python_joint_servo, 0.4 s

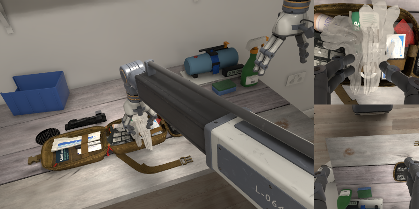R joints -9 106 142 0 -106 -81, 585 -89 301, 0 0 -100, 0 100 0, 126, tips 0 -75 146, 12 74 147, -12 74 147. L joints 12 82 277 1 -76 77, 755 316 54, 12 0 -99, -1 -100 0, 42, tips 0 31 145, 12 -28 146, -12 -28 146. Torso joints 641. Camera 74 413 655, 78 -19 -59, -30 -95 -8
right.servo_j([-0.150, 1.852, 0.142, 0.000, -1.853, -1.420])
right.gripper.move(0.126)
right.move_thumb(0.000, -0.075, 0.146)
right.move_index(0.012, 0.074, 0.147)
right.move_middle(-0.012, 0.074, 0.147)
left.servo_j([0.211, 1.438, 0.277, 0.021, -1.323, 1.347])
left.gripper.move(0.042)
left.move_thumb(0.000, 0.031, 0.145)
left.move_index(0.012, -0.028, 0.146)
left.move_middle(-0.012, -0.028, 0.146)
torso.move(0.641)

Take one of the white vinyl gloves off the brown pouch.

left.servo_j([0.214, 1.428, 0.275, 0.028, -1.292, 1.342])
left.gripper.move(0.046)
left.move_thumb(0.000, 0.032, 0.146)
left.move_index(0.012, -0.032, 0.146)
left.move_middle(-0.012, -0.031, 0.147)
